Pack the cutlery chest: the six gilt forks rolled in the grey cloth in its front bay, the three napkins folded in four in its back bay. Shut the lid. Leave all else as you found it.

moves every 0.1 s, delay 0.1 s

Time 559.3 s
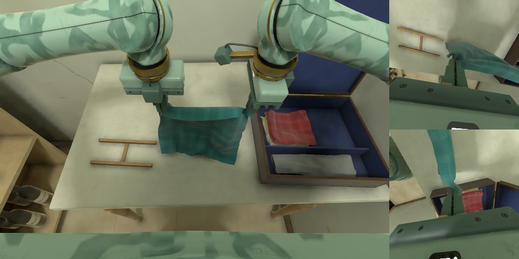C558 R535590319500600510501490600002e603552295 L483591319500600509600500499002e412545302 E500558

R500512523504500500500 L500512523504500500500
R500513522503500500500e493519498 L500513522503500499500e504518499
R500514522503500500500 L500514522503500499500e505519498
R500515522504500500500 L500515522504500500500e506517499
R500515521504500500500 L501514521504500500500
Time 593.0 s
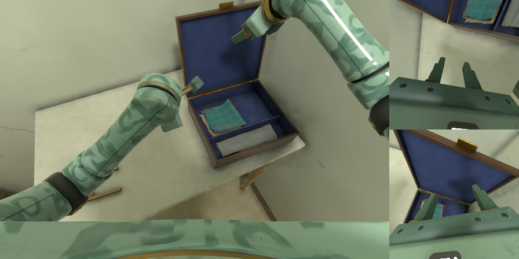C558 R538579386474572565568466565078e593567297 L482611332496585553536551422041e433604271 E500558

R494489518499511510500 L471502495496495502500
R494489519499511510500 L470503495496494501500e491504489
R493489519499510511500 L469503495497494501500e490503489
R493490520499510511500 L468503496497494501500e491504489
R493490520499511511500 L467504495496494501500e493504489
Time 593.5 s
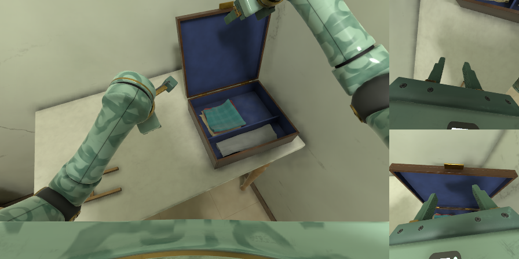C558 R534573396473568568585483551078e584563302 L466613329490588546542546422041e428607265 E500558

R493491520499512510500 L467504495496495501500e492503489
R494491518500510510500 L469503496496495501500e493502490
R496494511500506506500 L480502497
hold
L500500499500499501500
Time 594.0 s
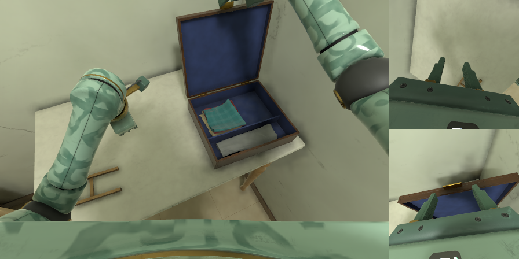C558 R531569406474565571594500535078e576559306 L451615327485591539549541423041e424608259 E500558

hold
hold
R496504507 L500499500
R492508513
R491509514
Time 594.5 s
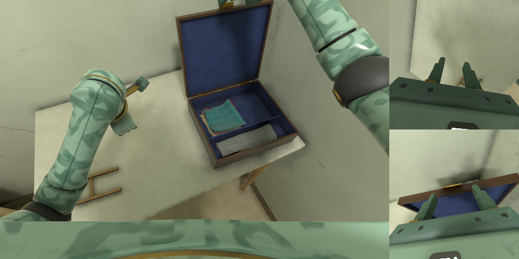C558 R531569407474565572594499535078e574558306 L450615327484591539549542424041e424608259 E500558

R493508512501500500496
R496507509
R497505507500501500496
R498504506
R498504504500500500500
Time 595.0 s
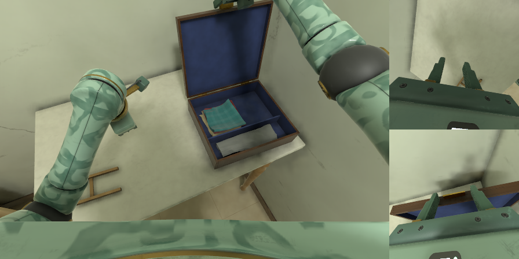C558 R527574414474565572594500534070e566554308 L450615327484591539549542424041e425608259 E500558

R499502502
hold
R500499500
R500499500500500500497
hold
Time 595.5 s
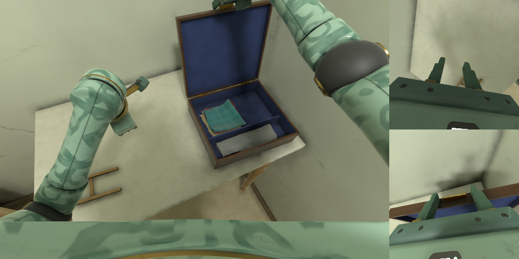C558 R527575415474565572594500534070e564553308 L450615327484591539549542424041e425608259 E500558

R500499499500500500494
R500500500
R500500501500500500495
R499499501
hold
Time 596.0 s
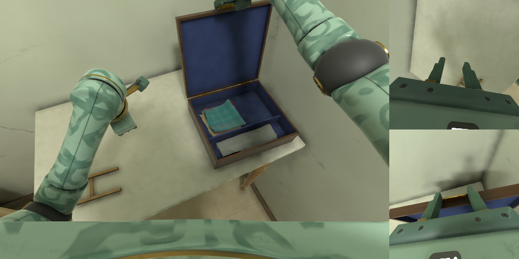C558 R527575415474565572594500534056e564553308 L450615327484591539549542424041e425608259 E500558

hold
R501500500500500500494
hold
R501500500500500500494
hold
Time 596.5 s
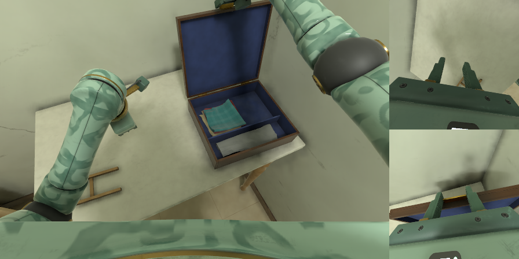C558 R527575416474565572594500534050e563552308 L451615327484591539549542424041e425608259 E500558

R501500500500500500494
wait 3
R502499497501500500500
R503498493
R505497489
R506497485
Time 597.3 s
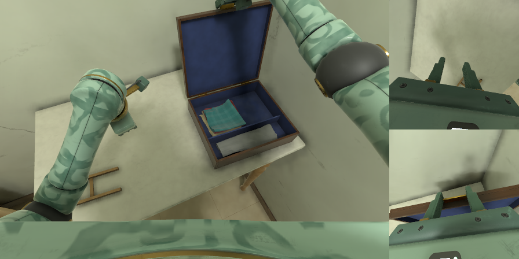C558 R527575414474564572594500534050e566554308 L451615327484591539549542424041e425608259 E500558

R508496481501500500500
R509496478
R510497475501499500500
R510497473
R511499471501499500500
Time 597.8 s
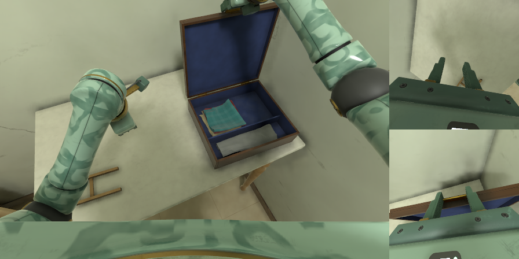C558 R531573404474562574594500534050e577564303 L451615327484591539549542424041e425608259 E500558

R511500470
R512501469501500500500
R512502470501500500500
R511504470501499500500
R512505470
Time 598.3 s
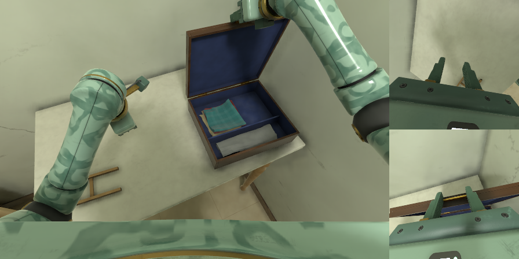C558 R537573388473559576594500534050e591573295 L451615327484591539549542424041e425608259 E500558

R511507471500500500500
R510507473500500500500
R509508475500500500500
R508507479500500500500
R507506483500500500500
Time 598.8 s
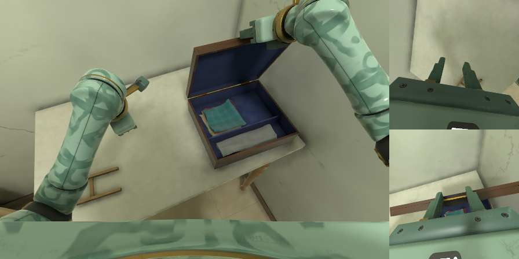C558 R542576374472557577594500534050e601579285 L450615327484591539549542424041e425608259 E500558

R505505488
R503503493
hold
hold
hold
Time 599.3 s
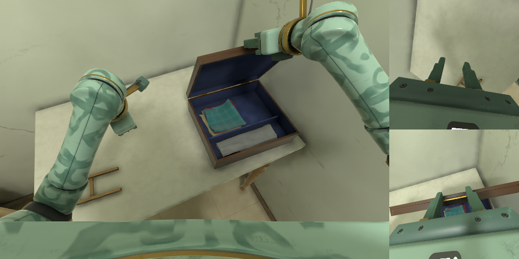C558 R544578368472556578594500534050e605581280 L451615327484591539549542424041e425608259 E500558

R502502496
R503503492500500500500
R505506488
R506507485500500500500
R507510482501500500500
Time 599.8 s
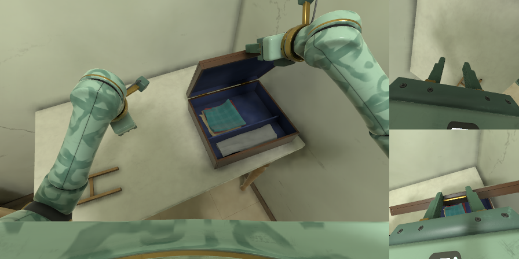C558 R545580365472555578594500534050e607582277 L451615327484591539549542424041e425608259 E500558

R508511479
R509514478500500500500
R509515478501500500500
R509517477501500500500
R509519476501500500500
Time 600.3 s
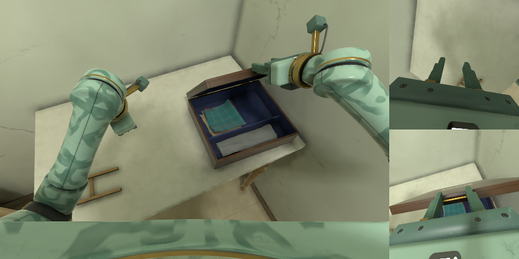C558 R549587353471553580594500534050e615584265 L451615327484591539549542424041e425608259 E500558

R509520476502500501500
R509521477503500501500
R509522478503500501500
R508523479503500501500
R508523480502500501500
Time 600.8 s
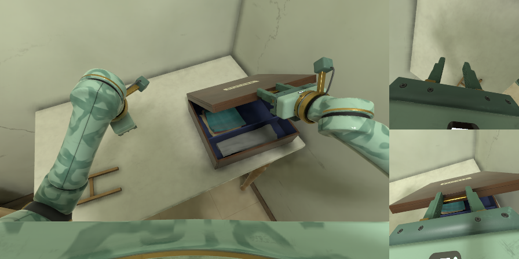C558 R554599341470548583594500535050e621586248 L451615327484591539549542424041e425608259 E500558

R507525481502500501500
R507526482503500501500
R507526483503500501500
R506527484502500501500
R505527485502501501500
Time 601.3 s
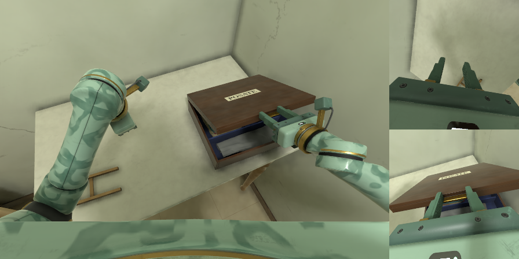C558 R557612332469542585594499535050e622587231 L451615327484591539549542424041e425608259 E500558

R505527486502501501500
R504526488502500501500
R504525490502500501500
R503523491502501501500
R503522492502501501500
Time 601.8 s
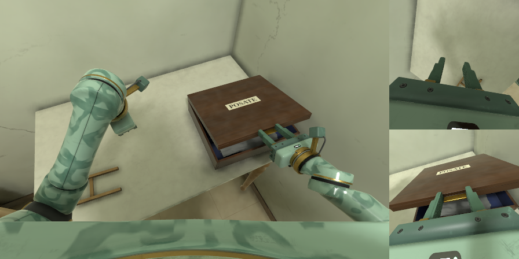C558 R560627326468536587594499535050e616592219 L450615327484591539549542424041e425608259 E500558

R503522493501501501500
R502521493501501500500
R502519495501500500500
R502516496
R501513497500501500500
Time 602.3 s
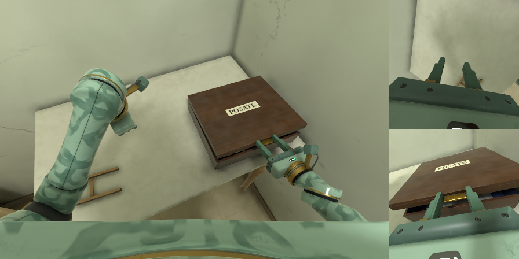C558 R561638323467532589594499535050e607598211 L451615327484591539549542424041e425608259 E500558

R501510497
R501507498
R501504498499501500500
hold
hold
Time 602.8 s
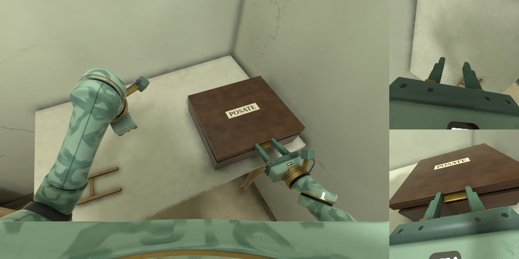C558 R561642323467531589594499535050e603600210 L451615327484591539549542424041e425608259 E500558

R500499499
hold
R500501499
R500503498
R501505498
R501506498499500500500
hold
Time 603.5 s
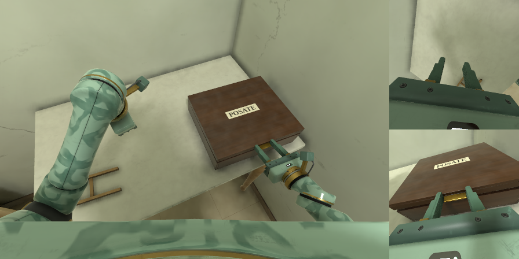C558 R561644323467530590594499535050e602601209 L451615327484591539549542424041e425608259 E500558

R500502499499501500500
R500502499
R500502499
hold
R500501499499501500500
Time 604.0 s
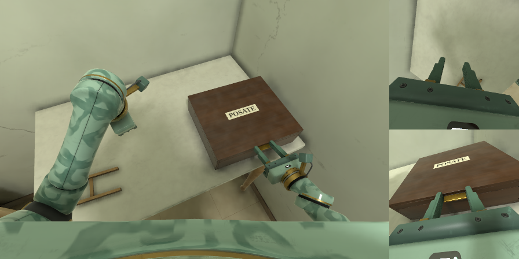C558 R561645323467530590594499535050e600602209 L451615327484591539549542424041e425608259 E500558

hold
hold
R500501499499501500525
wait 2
R500499501500500500500
L500500500
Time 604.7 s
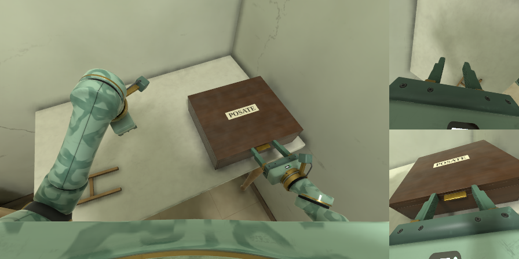C558 R561646322468530590594499534075e600602209 L450615327484591539549542424041e425608259 E500558

hold
R500498499500500500510
R502496495
R504494490
R505494487
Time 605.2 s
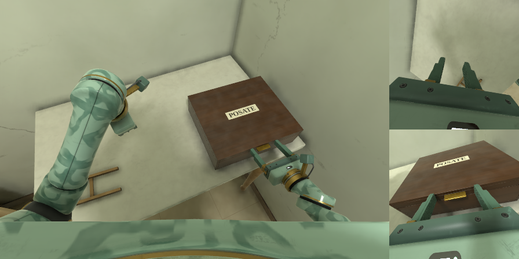C558 R562645321467530590594499535085e601601208 L451615327484591539549542424041e425608259 E500558

R505493486
R503487484
R502481483
R502479482
R502478481
